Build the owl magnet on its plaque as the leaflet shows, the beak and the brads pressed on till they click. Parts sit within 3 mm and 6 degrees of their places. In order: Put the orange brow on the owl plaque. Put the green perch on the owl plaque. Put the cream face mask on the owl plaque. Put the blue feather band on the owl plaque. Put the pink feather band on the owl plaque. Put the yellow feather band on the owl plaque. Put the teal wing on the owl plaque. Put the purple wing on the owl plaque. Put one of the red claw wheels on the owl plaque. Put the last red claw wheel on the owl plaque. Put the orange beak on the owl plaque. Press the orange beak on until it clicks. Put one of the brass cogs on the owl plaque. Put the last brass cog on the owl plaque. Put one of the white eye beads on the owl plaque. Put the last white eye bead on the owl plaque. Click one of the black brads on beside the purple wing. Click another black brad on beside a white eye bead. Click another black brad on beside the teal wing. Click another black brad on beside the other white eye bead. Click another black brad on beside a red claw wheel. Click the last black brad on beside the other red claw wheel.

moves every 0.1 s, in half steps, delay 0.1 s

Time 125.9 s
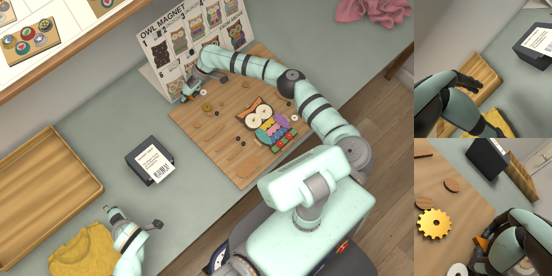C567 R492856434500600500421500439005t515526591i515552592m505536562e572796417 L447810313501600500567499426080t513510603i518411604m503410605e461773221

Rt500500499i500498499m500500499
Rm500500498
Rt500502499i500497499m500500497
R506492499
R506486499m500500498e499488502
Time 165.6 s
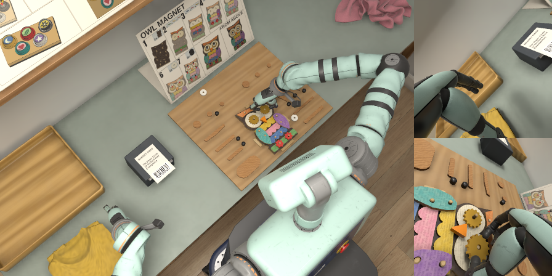C567 R556849421513599495401512490021t513513591i514556592m506537556e640774418 L447810313501600500567499426080t513510603i518411604m503410605e461772222

R502510501t498501499
Rt500501500i500499500
Rt500499500i500501500
R501498498t500498500i500502500
Rt500497500i500502500
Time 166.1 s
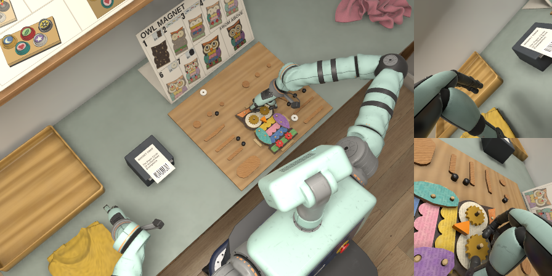C567 R556851421513599495401512490021t513512591i514556592m506537556e640776419 L447810313501600500567499426080t513510603i518411604m503410605e461772222

Rt500496501i499506500m500500501
Rt500498500i499509499m500500504
Rt500500499m500500505
Rt500503499m500500505
Rt501503499i500501500
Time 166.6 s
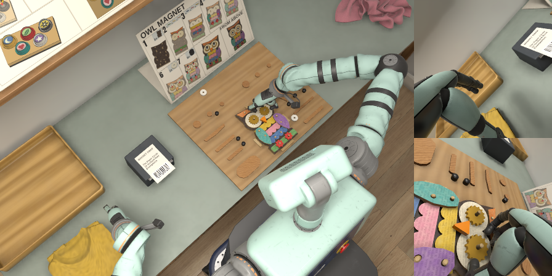C567 R556851421513599495401512490029t513510591i513565591m506537560e640776419 L447810313501600500567499426080t513510603i518411604m503410605e461772222

hold
hold
R501494498t500501500
R501488498
R498478499t500502500i500497500
R484468505t500501500i500499500
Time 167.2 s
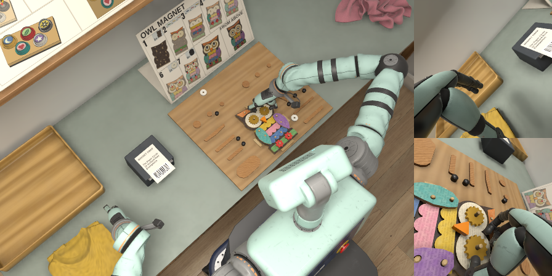C567 R556850421513599495401512490026t513513590i513566591m506537562e640775418 L447810313501600500567499426080t513510603i518411604m503410605e461772222

R466464512502502501500t500503500i500497500m500500498
R437476521502502504500t500501500i500500501m499500501
R413488531t500501500i500498500m499500500e429526530
R405494535505502504500i500499500m500500501
R402498535506502505500i500498499
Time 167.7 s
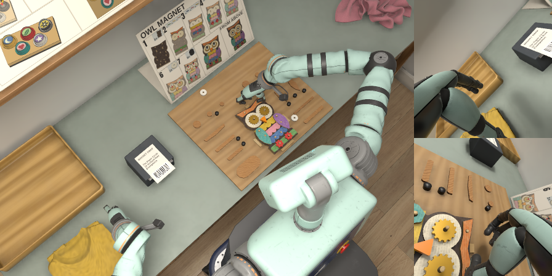C567 R542844426511599495401511491022t513515590i513563592m505537562e630778423 L447810313501600500567499426080t513510603i518411604m503410605e461772222

R402498535504502505500t500502500i500497499m500500498
R404496533504502505500t501501500i500501500m500500501
R408500531505502506500m500500501
R414504529506502505500
R433516523505502504500
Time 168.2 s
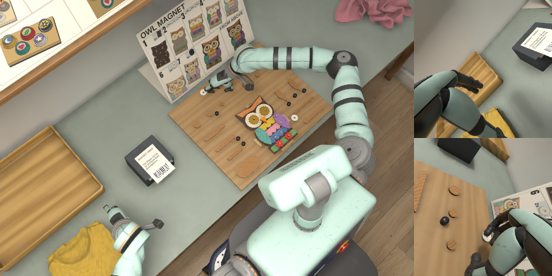C567 R515845436508600498401508493020t514516590i514562591m505537562e605786427 L447810313501600500567499426080t513510603i518411604m503410605e461772221

R453526517
R476524509
R493518502503500502500
R502508501
hold
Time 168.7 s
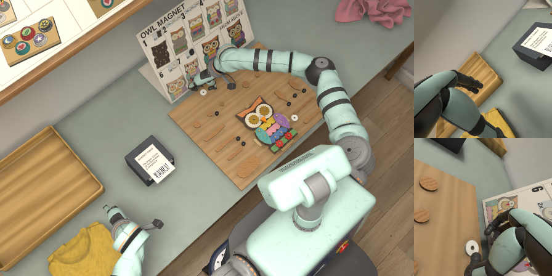C567 R503850440507600500400507493021t514516590i514563591m505537562e593791425 L447810313501600500567499426080t513510603i518411604m503410605e461772221

hold
R501498498
hold
R503502500
R503508500
R501516498
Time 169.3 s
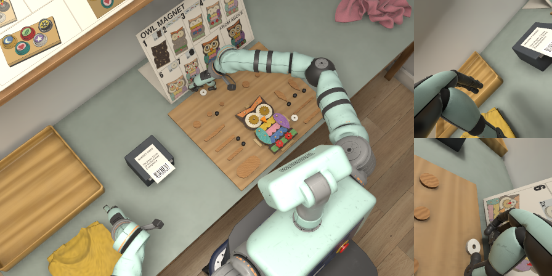C567 R503852440506600501400506493021t514516590i514563591m505537562e593792425 L447810313501600500567499426080t513510603i518411604m503410605e461772221

R501520498
R503516500
R503510500
R501504498
Ri500500501
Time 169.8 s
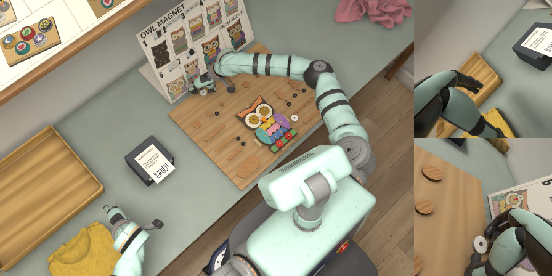C567 R503856440506600501400506493021t514516590i514562590m505537562e592795424 L447810313501600500567499426080t513510603i518411604m503410605e461772221

hold
Rt500503500i500498501
Rt500505500i500496501
hold
Ri500496501
R506502499t500502500i500496501
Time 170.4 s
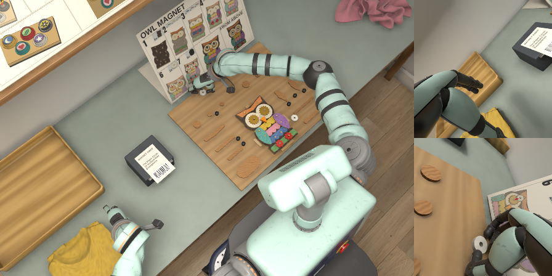C567 R503856440506600500400506494015t514520590i514560591m505537562e592795424 L447810313501600500567499426080t513510603i518411604m503410605e461772221

Ri500496501
Rt500502500i500495500
Rt501502500
Rt501502500i501495500
Rt500499500i500500501
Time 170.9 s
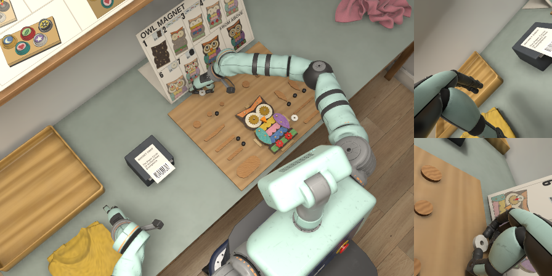C567 R503856440506600500400506494011t514523590i514557591m505537562e592795424 L447810313501600500567499426080t513510603i518411604m503410605e461772221

Rt499500500i500498500m500500499
Rm500500497
Rt500502499i500497499
R506496499m500500497e498492503
R506488499m500500497
R503480500t500502500
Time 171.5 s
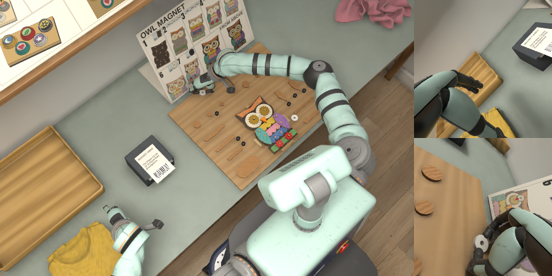C567 R503856440506600501400506493010t514523590i515556591m505537559e592794424 L447810313501600500567499426080t513510603i518411604m503410605e461773221

R505472496i500498500m500500498
R517464490m500500498
R530458482500502497500t500503499i500498500
R551462468499502494500t501503499
R570470455499500494500
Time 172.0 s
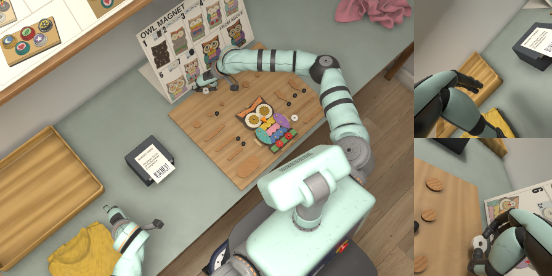C567 R508847437507600501400507494010t514523591i515555591m505537556e600787426 L447810313501600500567499426080t513510603i518411604m503410605e461773221

R582482449499500494500i501497499
R585492445499500492500
R585498445499500492500
R583500447499500492500
R579498449499500492500
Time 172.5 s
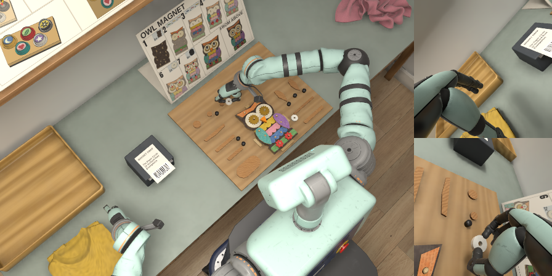C567 R528844425512599502401512495010t515523591i515555591m505537556e617780426 L447810313501600500567499426080t513510603i518411604m503410605e461773221

R571498453498500493500
R560500462499502494500
R547502470499502494500
R529504481498500496500
R513508492
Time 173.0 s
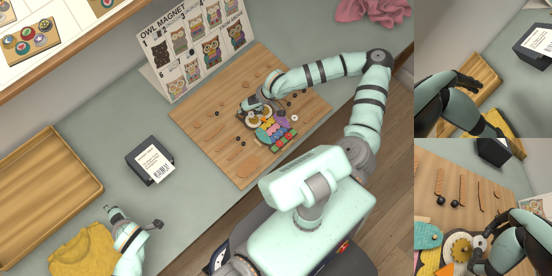C567 R546845413517598502402517496010t515523591i515555591m505537556e631775422 L447810313501600500567499426080t513510603i518411604m503410605e461773222

R505506496
hold
hold
hold
R503500500497500500500
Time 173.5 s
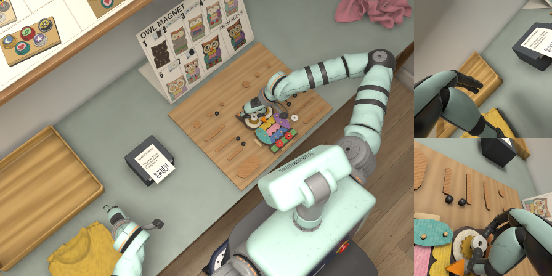C567 R547846412518598501402518496010t515523591i515555591m505537556e631775422 L447810313501600500567499426080t513510603i518411604m503410605e461773222

R504502501
R504502501497500500500
R503502500496500502500
R503504500
R503506500
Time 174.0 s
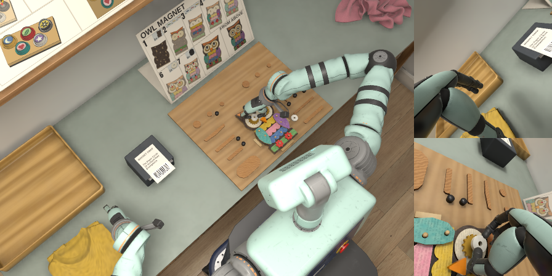C567 R548847412517598498402517495010t515523591i515555591m505537556e632776422 L447810313501600500567499426080t513510603i518411604m503410605e461773222

hold
hold
hold
R501502498
R501504498498500499500
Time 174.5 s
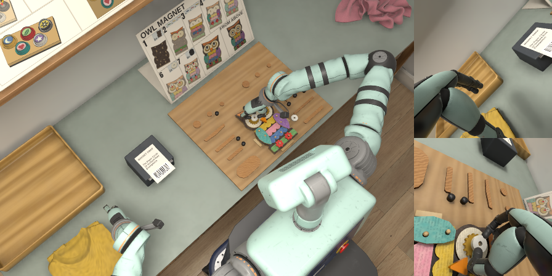C567 R548848413517598498402517495010t515523591i515555591m505537556e632776422 L447810313501600500567499426080t513510603i518411604m503410605e461773222

R501504498
R501504498501500498500i500498500
Rt500501500i500499500
Rt500499500i500501500
Rt500498500
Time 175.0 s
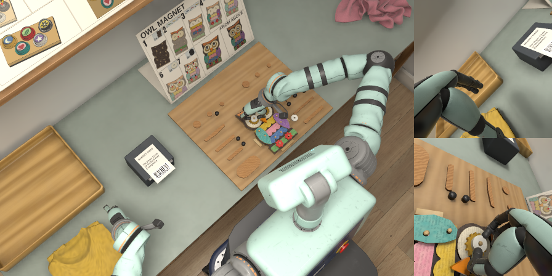C567 R548850413519598498402518495010t515523591i515555592m505537556e631777422 L447810313501600500567499426080t513510603i518411604m503410605e461773222

Rt500497500i500502500
Rt500497500i500503500
Rt499496500i499505500m500500501
Rm500500504
Rm500500505
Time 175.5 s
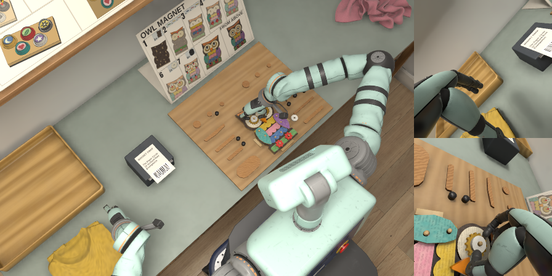C567 R548850413518598498402518495016t514519591i515560592m505537556e631777422 L447810313501600500567499426080t513510603i518411604m503410605e461773222

Rm500500504
Rm500500503
hold
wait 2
R501496498
R501488498
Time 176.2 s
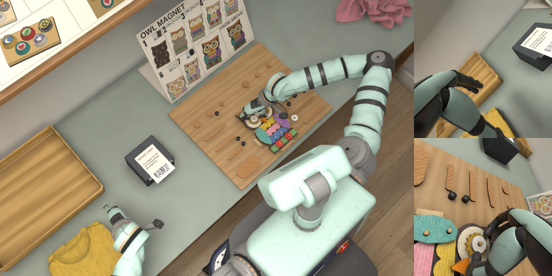C567 R548850413518598498402518495018t514518591i514561592m505537562e631777422 L447810313501600500567499426080t513510603i518411604m503410605e461773222

R504480501t500498500i500502500
R517474500499508502500
R536472502500518503500
R559482504502530507500
R580494506502542507500
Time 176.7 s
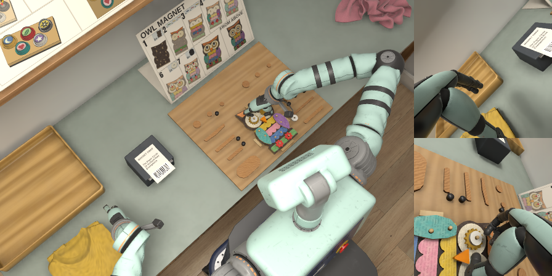C567 R553844413516599497401516505021t514516591i514563592m505537562e636773420 L447810313501600500567499426080t513510603i518411604m503410605e461773222

R593498509502550507500
R598498508504552508500
R588500505505546506500
R574506504505540504500
R556518504503530502500e511472475
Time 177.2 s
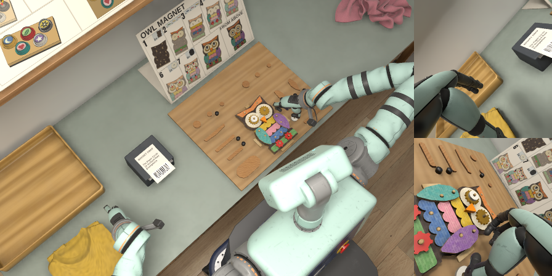C567 R579845415506600495415508551021t514516591i514563592m505537562e657757402 L447810313501600500567499426080t513510603i518411604m503410605e461773222

R540526502503520502500e496484495
R522524501502512501500
R510516500
hold
R501500498
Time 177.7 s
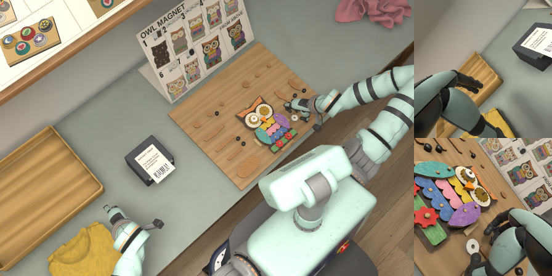C567 R585851416505600496420506560021t514516591i514563592m505537562e656755401 L447810313501600500567499426080t513510603i518411604m503410605e461772222

hold
hold
R501502498
R500508500503502500500
R500514500
R501520498500500500500
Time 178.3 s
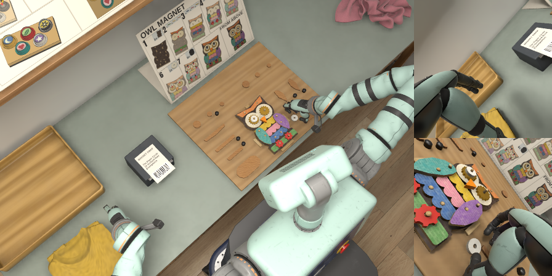C567 R584852416505600497421506561021t514516591i514563592m505537562e656757402 L447810313501600500567499426080t513510603i518411604m503410605e461772222

R501518498
R501512498
hold
R502502497i499500501
hold
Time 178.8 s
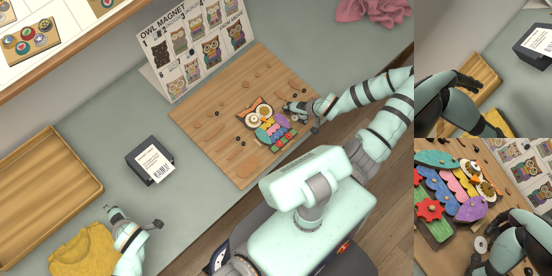C567 R584856416505600497421506561021t514516591i514563591m505537562e656761404 L447810313501600500567499426080t513510603i518411604m503410605e461772222

Rt500503500i500498501
Rt500505500i500496501
hold
Ri500496501
Ri500496501
Rt501502500i501496501
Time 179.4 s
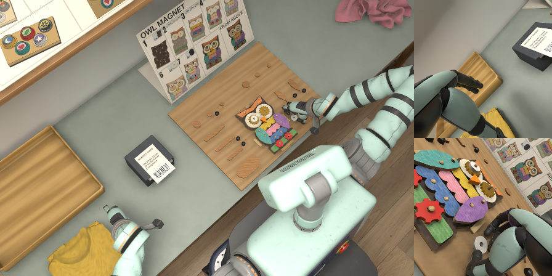C567 R584856416505600497421506561016t514521591i514561591m505537562e656761404 L447810313501600500567499426080t513510603i518411604m503410605e461772222

Ri501495501
Rt501502500
Rt500502500i500495501
Rt500502500i500495501
Ri500495500
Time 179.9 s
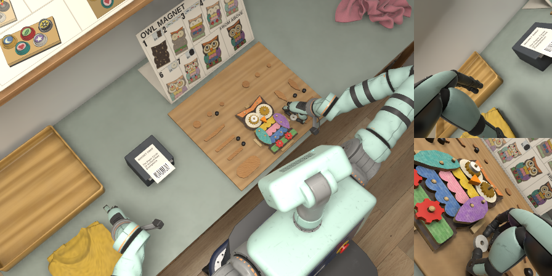C567 R584856416505600497421506561011t515523591i514558591m505537562e656761404 L447810313501600500567499426080t513510603i518411604m503410605e461772222

Rt499498499i500499499
Rt500501499i501497499m500500499
Rm500500497
R504500498
R504494498i500497500m500500497
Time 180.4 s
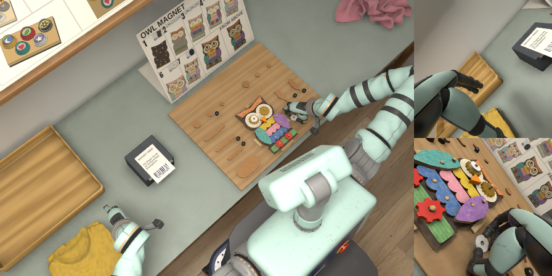C567 R584856416505600497421506561010t514524590i515556591m505537560e656761404 L447810313501600500567499426080t513510603i518411604m503410605e461772222

R504488498m500500497
R501482498t500502499
R498476499t500503499m500500498
R489466502498500499500i500498500
R474458505498500496500i500497499
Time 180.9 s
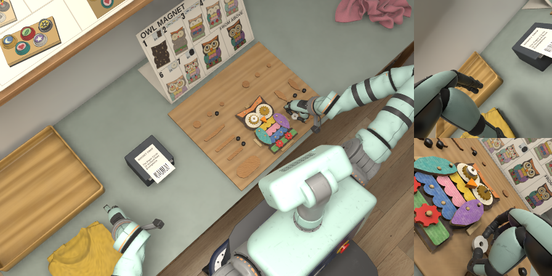C567 R583851416506600496421507561010t514524590i514555591m505537556e656757402 L447810313501600500567499426080t513510603i518411604m503410605e461772222

R447462511496502495500
R425470514495502494500t501503499
R421482514493500492500
R426492513493500492500
R437496511495502494500
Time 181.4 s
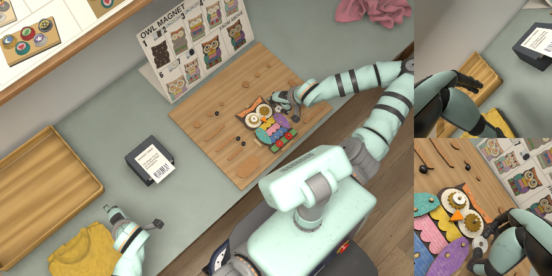C567 R567845420512599491422515561010t515523591i514555591m505537556e651768410 L447810313501600499567499426080t513510603i518411604m503410605e461772222

R452498507498502496500
R472502502
R488506499500500500500
hold
hold
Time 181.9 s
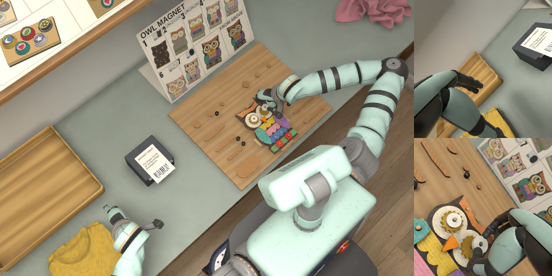C567 R557846421515598489423518561010t515523591i514555591m505537556e641779418 L447810313501600500567499426080t513510603i518411604m503410605e461772222

hold
R501502498496500505500
R503506500491500508500
R504504498490500510500
R504504498491500508500
R503506500
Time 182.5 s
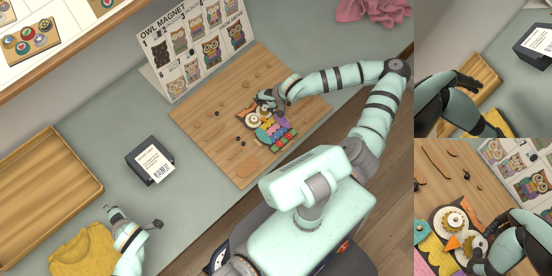C567 R557847421510598484422517560010t515523591i514555591m505537556e643779417 L447810313501600500567499426080t513510603i518411604m503410605e461772222

R503506500499500502500
R501502498
hold
R501498498
hold
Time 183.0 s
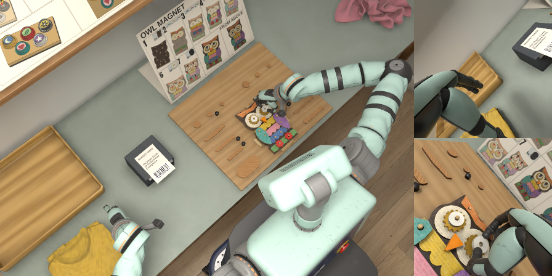C567 R558849421508598482421517559010t515523591i514555591m505537556e644779416 L447810313501600500567499426080t513510603i518411604m503410605e461772222

hold
R501500498
R501504498499500502500
R503506500
R502504501t500503499i500498499
Rt500501500i500499500
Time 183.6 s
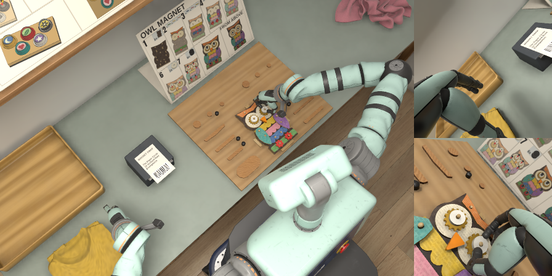C567 R558850421507598481421517559010t515523591i514555591m505537556e644780416 L447810313501600500567499426080t513510603i518411604m503410605e461772222

R501498498t500499500i500501500
Rt500498500i500502500
Rt500497500i500503500
Rt499496500i499504500m500500501
Rt499496500i499504500m500500504
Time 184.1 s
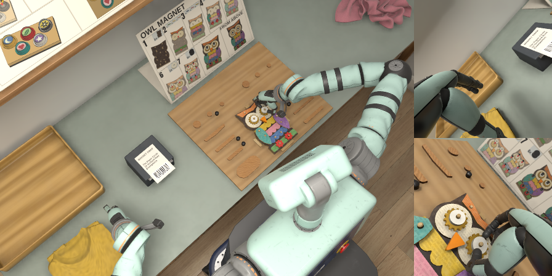C567 R558850421507598481421517559013t515521591i514557591m505537556e644780416 L447810313501600500567499426080t513510603i518411604m503410605e461772222

Rm500500505
Ri500502500m500500504
Rm500500503
hold
hold
hold
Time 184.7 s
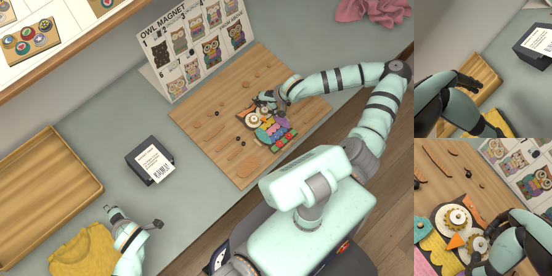C567 R558850421507598481421517559018t514518591i514561591m505537562e644780416 L447810313501600500567499426080t513510603i518411604m503410605e461772222

hold
R501496498
R501488498
R503480500500498500500t500503500i500497500
R515472503504492501500t500502500i500498500
R530470510508484503500t500503499i500497499m500500498
R550480517511470505500t500499500i500499500m499500500
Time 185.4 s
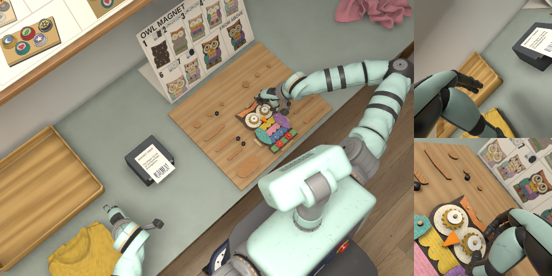C567 R560846422507598484419515556015t514520591i514559591m505537562e646777415 L447810313501600500567499426080t513510603i518411604m503410605e461772222

R566494521511460508500t500502499i501497499m500500499
R571500522513460509500t500501500i500499500m500500501
R566502521513462509500i500499500
R551512518511470508500t500502500i500498500m500500498
R534522515508480506500t500500501i500500501m500500501
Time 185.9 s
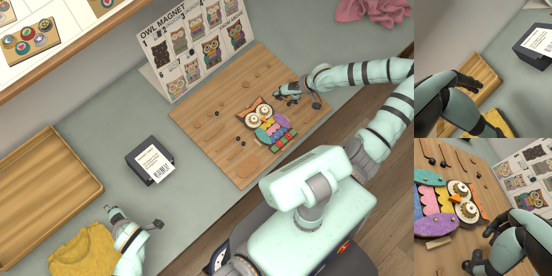C567 R577845428502600497404503526013t514521590i514557591m505536562e655760405 L447810313501600500567499426080t513510603i518411604m503410605e461772222

R521522508505488504500t500499500m500500501
R510514503t500499500
R506506499500498500500i500501500
hold
hold
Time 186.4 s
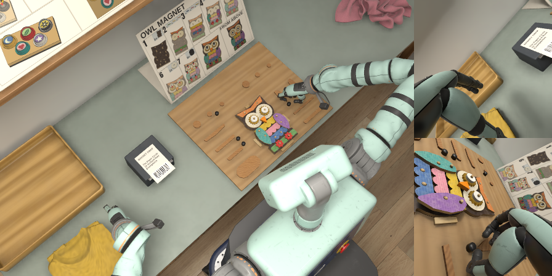C567 R580850430500600500402500519013t514521590i514558592m505536562e655760404 L447810313501600500567499426080t513510603i518411604m503410605e461772222

hold
R500502497
R500508497
R501514498
R501518498
R501516498
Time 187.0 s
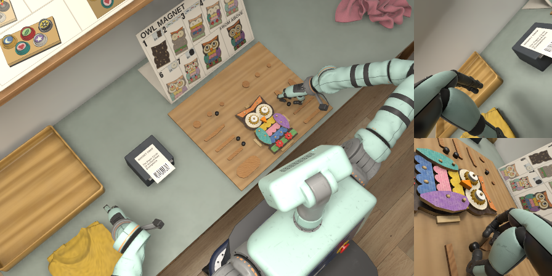C567 R580853429500600500402500519013t514521590i514558592m505537562e655763406 L447810313501600500567499426080t513510603i518411604m503410605e461772222

R501510498
R501504498
hold
hold
Rt500503500i500497500
Rt500505500i500495500
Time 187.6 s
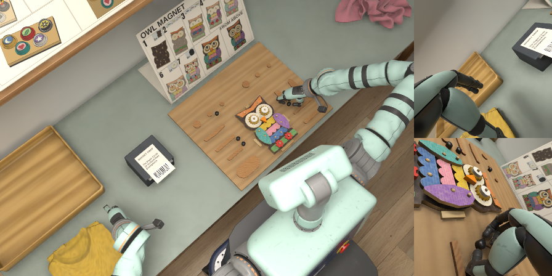C567 R580856429500600500402500519013t514522590i514557592m505537562e655764406 L447810313501600500567499426080t513510603i518411604m503410605e461772222

hold
Ri501495500
Ri501495500
Rt501501500i501495500
Rt500502500i500495500
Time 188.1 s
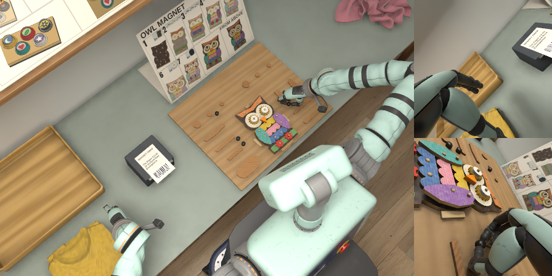C567 R580856429500600500402500519005t514526591i515550592m505537562e655764406 L447810313501600500567499426080t513510603i518411604m503410605e461772222

Rt500500499i500499499
Rt500502498i500497497m500500497
hold
Rt501504499i501496499
R500492500m500500497
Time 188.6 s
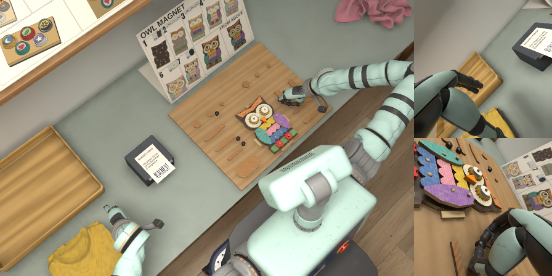C567 R580856430500600500402500519004t514526590i515549591m505537560e655764406 L447810313501600500567499426080t513510603i518411604m503410605e461772222

R501484498
R500478497t500504499m500500497
R498474496m500500497
R491464488
R479456475
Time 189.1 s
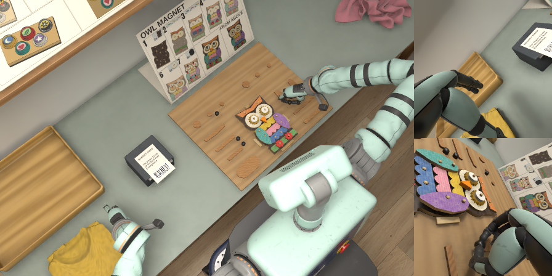C567 R580851429500600500402500519003t514526590i516549592m505537555e655761405 L447810313501600500567499426080t513510603i518411604m503410605e461772222

R464464458
R455480447
R457496451500502500500
R466506462
R481510476
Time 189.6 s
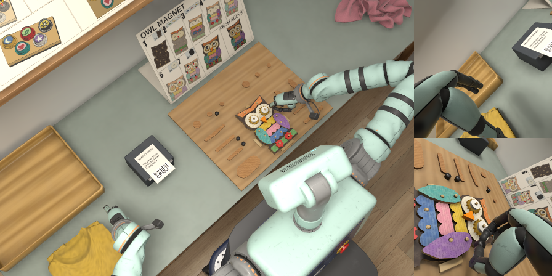C567 R569845418501600500402501519003t514526590i516549592m505537555e654762406 L447810313501600500567499426080t513510603i518411604m503410605e461772222

R494512488
hold
R501500498
hold
hold
R501500498500500503500
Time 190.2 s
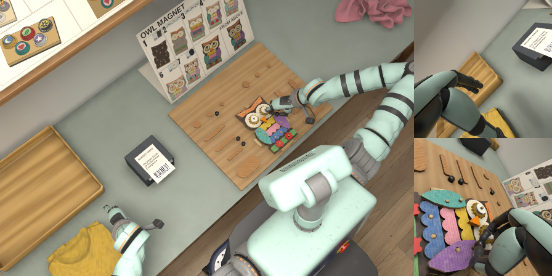C567 R567848416500600500402500520003t514526590i516549592m505537555e653766408 L447810313501600500567499426080t513510603i518411604m503410605e461772222

R503502500502500504500
R504502498502500504500
R502502497
R501504498500500503500
R501504498
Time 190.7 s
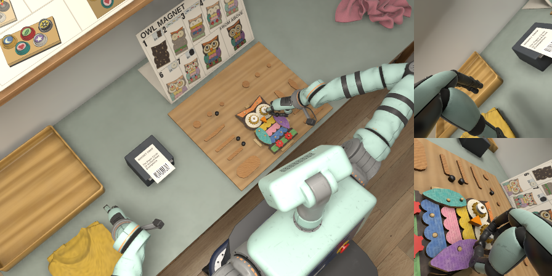C567 R567849416498600501402497520003t514526590i516549592m505537555e654767408 L447810313501600500567499426080t513510603i518411604m503410605e461772222

R501504498
R501504498
hold
hold
Rt501505498i501494497m500501500
